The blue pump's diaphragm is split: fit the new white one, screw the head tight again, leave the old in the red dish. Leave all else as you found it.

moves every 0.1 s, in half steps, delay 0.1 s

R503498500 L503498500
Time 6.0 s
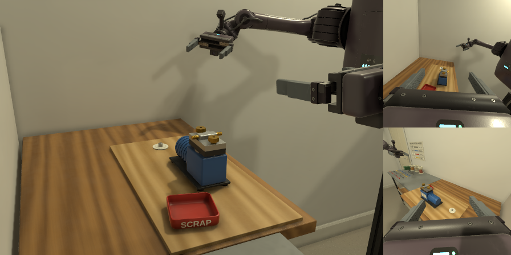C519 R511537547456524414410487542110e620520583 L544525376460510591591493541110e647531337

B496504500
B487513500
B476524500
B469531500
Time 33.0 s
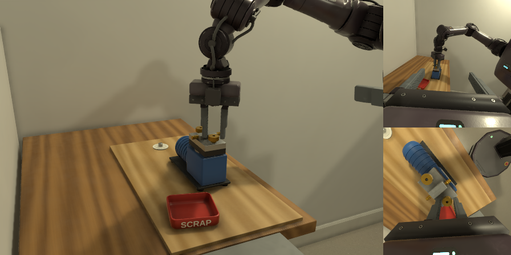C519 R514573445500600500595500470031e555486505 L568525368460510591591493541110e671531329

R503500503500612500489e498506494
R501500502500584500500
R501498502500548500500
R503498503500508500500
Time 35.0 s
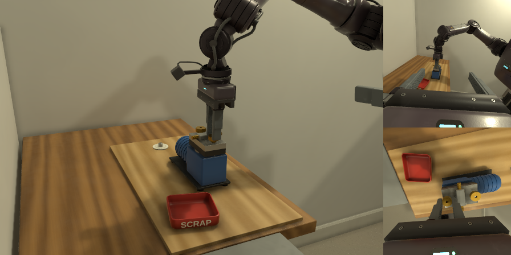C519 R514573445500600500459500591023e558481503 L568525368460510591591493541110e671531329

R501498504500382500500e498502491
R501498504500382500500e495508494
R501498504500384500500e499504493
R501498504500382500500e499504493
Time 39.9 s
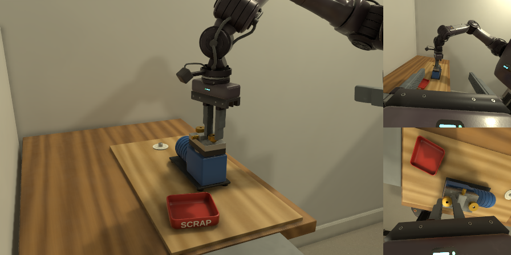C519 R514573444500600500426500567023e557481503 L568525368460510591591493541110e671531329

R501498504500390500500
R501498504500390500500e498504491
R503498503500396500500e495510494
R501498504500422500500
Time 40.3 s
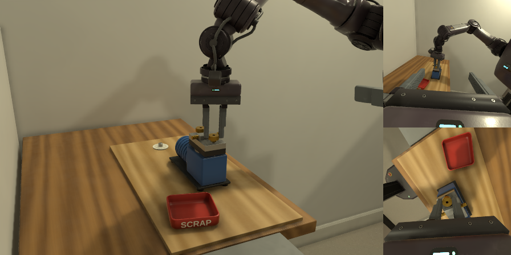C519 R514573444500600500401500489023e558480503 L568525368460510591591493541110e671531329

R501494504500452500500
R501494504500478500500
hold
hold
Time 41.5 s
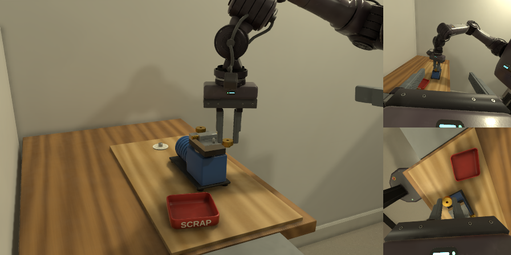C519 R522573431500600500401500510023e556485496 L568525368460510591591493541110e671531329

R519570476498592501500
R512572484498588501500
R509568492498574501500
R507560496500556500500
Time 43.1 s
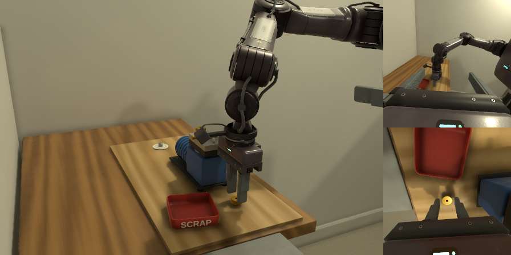C519 R526599424500600500464500593035e552506490 L568525368460510591591493541110e671531329

R493398522500582500500e513426515
R485398534500598500500e516428521
R480408547500606500500e517436525
R473422558499606498500e518444530
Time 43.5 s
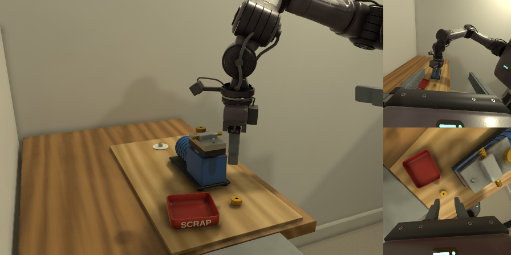C519 R523578430499600500526500596035e554491495 L568525368460510591591493541110e671531329

R468434567499606498500e516456534
R462446575500606500500e512472538
R460456582502602499500e510480536
R460472582502588499500e508490533
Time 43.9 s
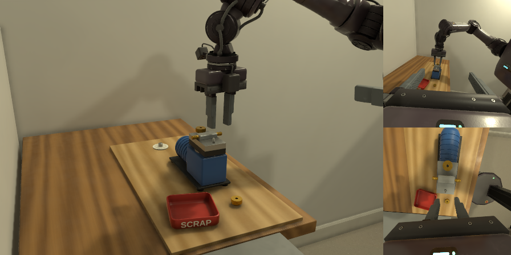C519 R516564445500600500588501547035e558480505 L568525368460510591591493541110e671531329

R464486574500572500500e502502530
R472498562500554500500
R480508547500536500500
R490514525500518500500
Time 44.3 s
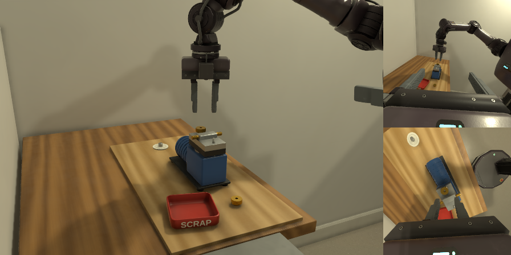C519 R508562459500600500600500499035e559479513 L568525368460510591591493541110e671531329

R498516510
R501510502501500502500
hold
hold
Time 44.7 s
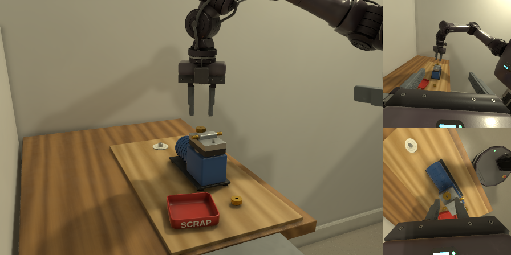C519 R507564461500600500600500494035e558481515 L568525368460510591591493541110e671531329

hold
R501516502
R501534502
R501538502
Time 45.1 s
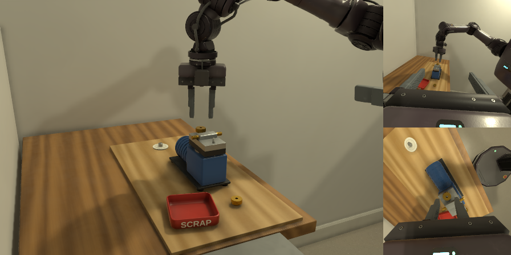C519 R507567461500600500600500494035e558482515 L568525368460510591591493541110e671531329

R501532502
R503524503
R503518503500500500478
hold
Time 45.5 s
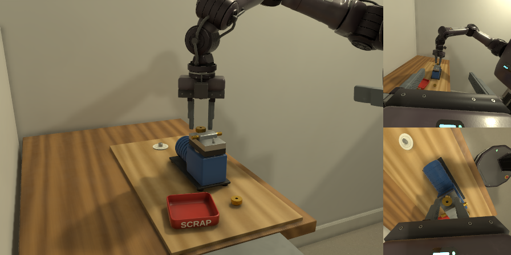C519 R507574461500600500600500494035e556486515 L568525368460510591591493541110e671531329

hold
hold
hold
hold
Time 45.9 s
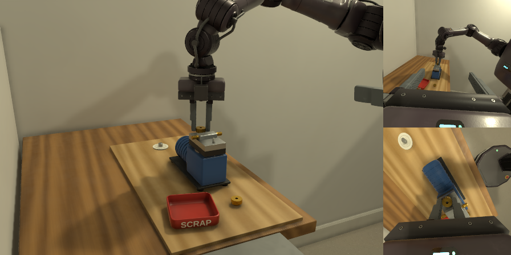C519 R507574461500600500600500494024e556486515 L568525368460510591591493541110e671531329

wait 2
R503500503500484500500
R503500503500464500500
R503500503500432500500e504484486
R503500503500404500500
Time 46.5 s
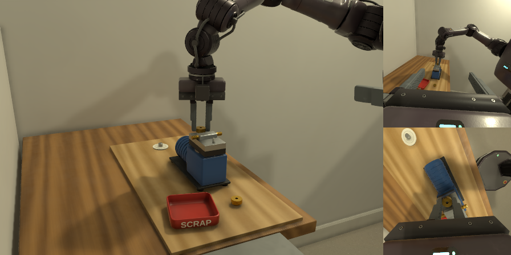C519 R507574461500600500600500507024e556486515 L568525368460510591591493541110e671531329

R503500503500392500500e501494489
R503500503500390500500
R503500503500388500500e498502491
R503500503500388500500e495508494
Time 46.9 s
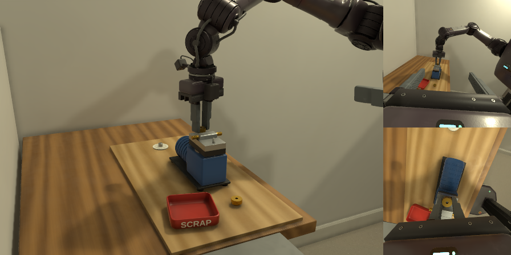C519 R507574461500600500566500575024e557482514 L568525368460510591591493541110e671531329

R503500503500390500500
R503500503500390500500e498504491
R503500503500388500500
R503500503500388500500e496506493
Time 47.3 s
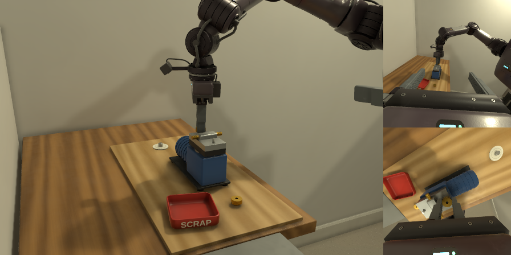C519 R507574461500600500487500599024e557483514 L568525368460510591591493541110e671531329

R503500503500388500500e495508494
R503500503500388500500e496504490
R503500503500390500500e496504490
R503500503500390500500
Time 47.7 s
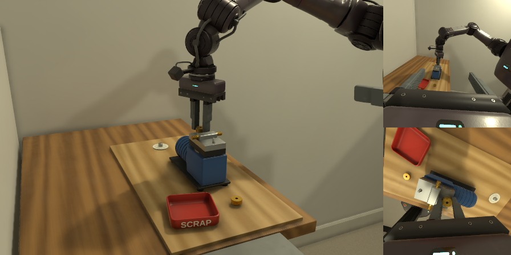C519 R507574461500600500417500555024e557483514 L568525368460510591591493541110e671531329

R503500503500388500500e495506491
R503500503500394500500
R503500503500420500500e498502491
R503500503500450500510e495510494
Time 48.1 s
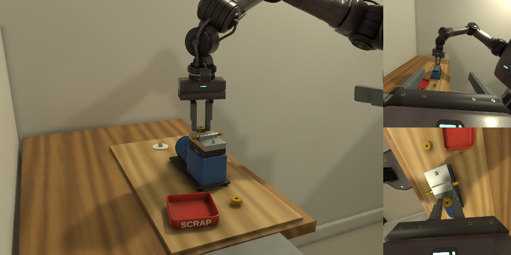C519 R507574461500600500403500476024e557482514 L568525368460510591591493541110e671531329

R503500503500478500507
R503500503500494500500
hold
hold
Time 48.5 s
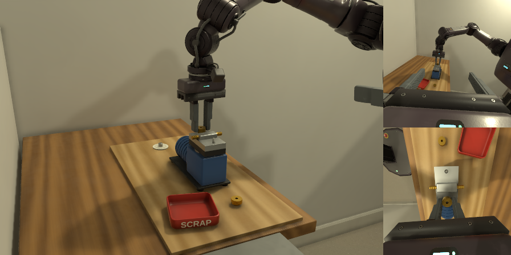C519 R507574461500600500411500454024e557483514 L568525368460510591591493541110e671531329

R501498502
hold
R501492502
R501488502500502500500
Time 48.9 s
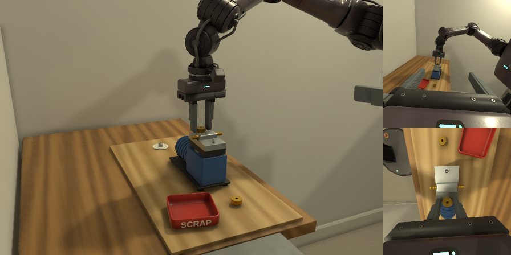C519 R507574461500600500411500454031e557483514 L568525368460510591591493541110e671531329

R501490502500516500500
R501496502500534500500
R503500503500566500500
R503500503500594500500
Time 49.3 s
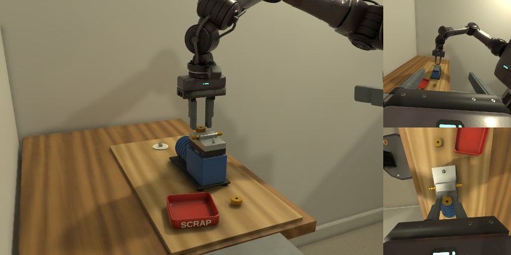C519 R507573461500600500406500466031e557483514 L568525368460510591591493541110e671531329

R501500502500606500500
R501500502500608500500
R503498503500608500500e498504494
R503498503501610502500
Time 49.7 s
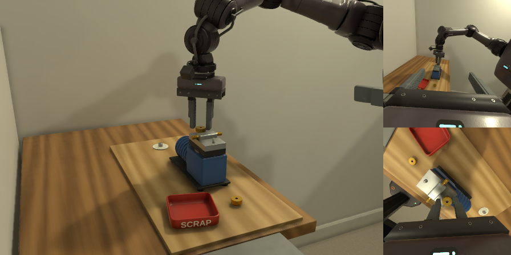C519 R507573461501600500409501541031e556488516 L568525368460510591591493541110e671531329

R503498500501610502500e498500489
R501500502500608500500
R501498502498608501500e499498493
R503500503500610500500
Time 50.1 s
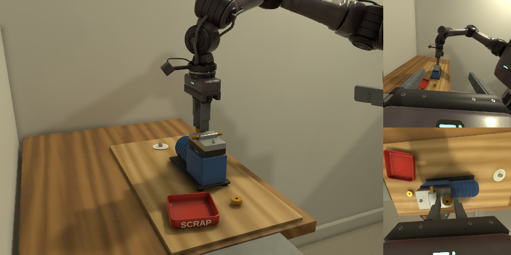C519 R507573461500600500469500595031e555488515 L568525368460510591591493541110e671531329

R503498503500608500500e498500491
R503500503500608500500e499500493
R503498500500608500500e499498490
R501498502500610500500e498502491
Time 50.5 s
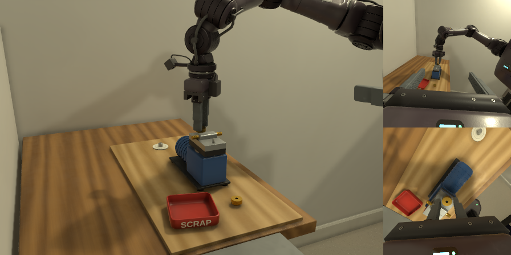C519 R507573461500600500549500587031e556488516 L568525368460510591591493541110e671531329

R501498502501610502500e499498490
R503500503500608500500
R503498503500608500500e497508497
R501500504500610500500e499498490
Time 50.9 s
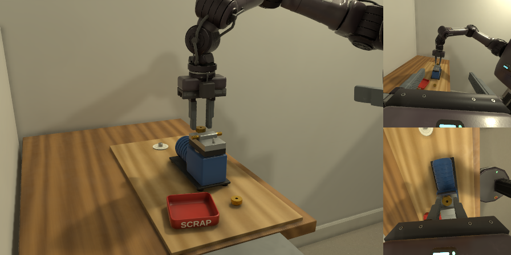C519 R507573461500600500597500522031e556488516 L568525368460510591591493541110e671531329

R501500502500608500500
R503498500500608500500e498502491
R503498503500610500500e499496490
R501498502500604500489e499496490
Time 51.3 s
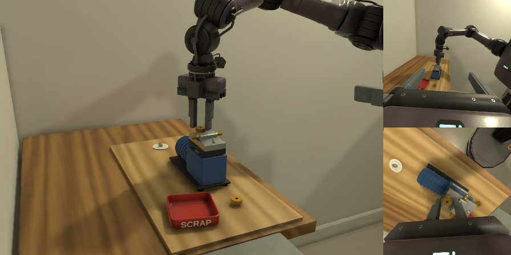C519 R507573461500600500582500443031e556488516 L568525368460510591591493541110e671531329

R503500503500578500500
R503500503500546500500
R503500503500508500500
R501498502500472500493
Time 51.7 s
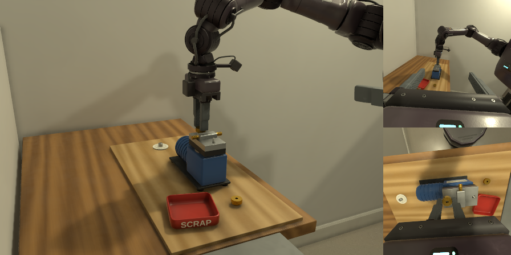C519 R507573461500600500536500407024e555488516 L568525368460510591591493541110e671531329

R501498502500430500500e504486486
R501498502498398501500
R501498502500386500500e505480485
R501498502500384500500
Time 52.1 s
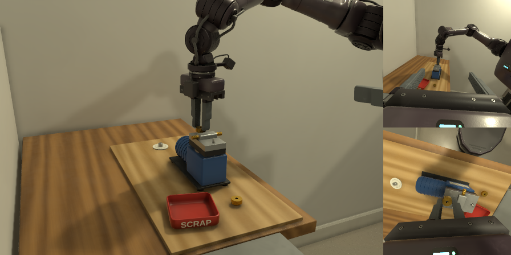C519 R507573461500600500575500434024e556486515 L568525368460510591591493541110e671531329

R501498502500382500500
R501498502500382500500
R503498500500384500500e499504493
R504498502500384500500
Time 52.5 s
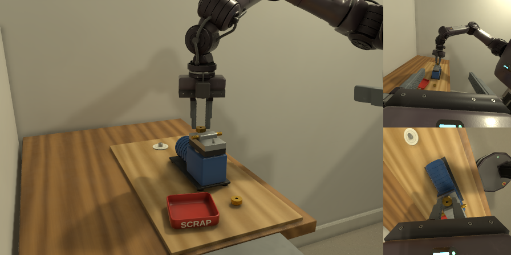C519 R507573461500600500599500517024e558481513 L568525368460510591591493541110e671531329

R504498502499382498500e498504494
R504498502500382500500e495506494
R504498502500382500500
R504498502500382500500e498502491
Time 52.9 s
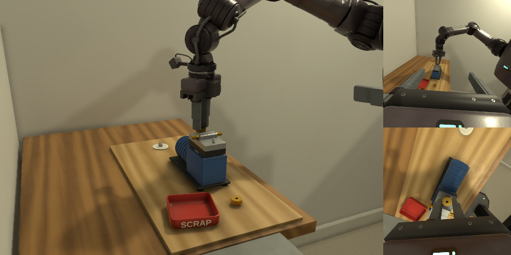C519 R507573461500600500549500587024e558482514 L568525368460510591591493541110e671531329

R504498502500384500500e495508494
R504498502500384500500e495506491
R504498502500382500500e496504490
R503498503500382500500
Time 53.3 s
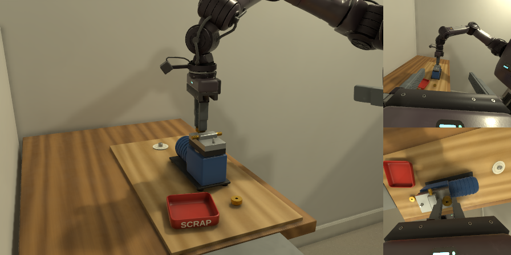C519 R507573461500600500463500593024e558482514 L568525368460510591591493541110e671531329

R503498503502384499500e496506490
R503498503502384499500
R503498503500384500500e498502491
R503498503500388500510e496508495
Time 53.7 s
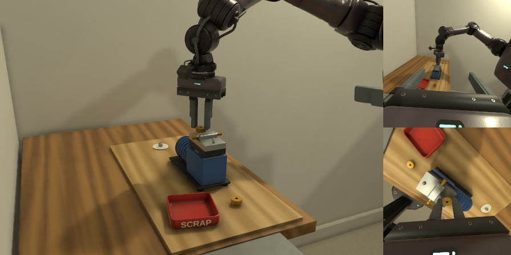C519 R507573461500600500404500529024e558482513 L568525368460510591591493541110e671531329

R503498503500416500507
R503498503500450500500
R503498503500476500500
hold
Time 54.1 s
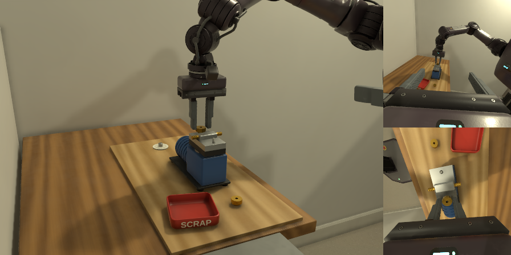C519 R507573461500600500406500467031e558482513 L568525368460510591591493541110e671531329

hold
hold
hold
R503500503500516500500
